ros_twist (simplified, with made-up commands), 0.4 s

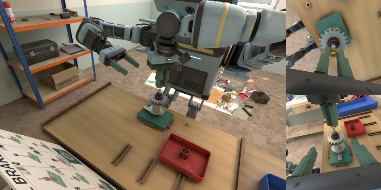R 415 -126 219, -2 94 -34, 100 2 1, 74. L 414 14 199, -1 0 -100, 79 -62 -1, 16. Base. Camera 874 201 495, -70 -40 -59, -53 84 6

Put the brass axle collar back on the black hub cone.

right_twist: {linear: {x: 0.000, y: 0.000, z: 0.000}, angular: {x: 0.00, y: 0.00, z: 0.00}}
right_gripper: {position: 0.074}
left_twist: {linear: {x: 0.000, y: -0.001, z: -0.025}, angular: {x: 0.00, y: -0.02, z: -0.02}}
left_gripper: {position: 0.000}
cmd_vel: {linear: {x: 0.000, y: 0.000}, angular: {z: 0.000}}
